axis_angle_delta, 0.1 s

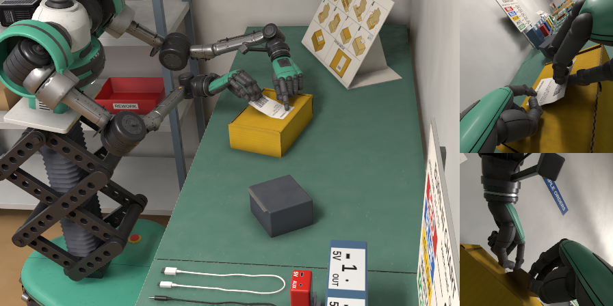R 576 61 107, 81 -33 -48, 51 -1 86, 0, tips 16 41 124, 21 53 125, 4 51 124, -12 50 121, -28 50 109. L 653 102 64, 11 -29 -95, -40 86 -31, 0, tips 33 -78 94, 29 -112 120, 5 -40 64, -10 -38 59, -22 -37 55. Base. Camera 911 -1613 982, -21 82 -53, 98 20 -8

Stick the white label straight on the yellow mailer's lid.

right position: 0.1 0.0 0.2; rotation: 0.53 0.85 -0.02 0.5; thumb: 0.0 -0.2 0.0; index: 0.0 0.1 0.0; middle: 0.0 0.3 0.0; ring: 0.0 0.3 0.0; little: 0.0 0.3 0.0
left position: 0.0 0.0 -0.3; rotation: 0.90 0.45 0.00 0.6; thumb: 0.0 -0.1 0.1; index: -0.1 0.4 0.2; middle: 0.0 0.0 0.0; ring: 0.0 0.0 0.0; little: 0.0 0.0 0.0
base: 0.0 0.0 0.0
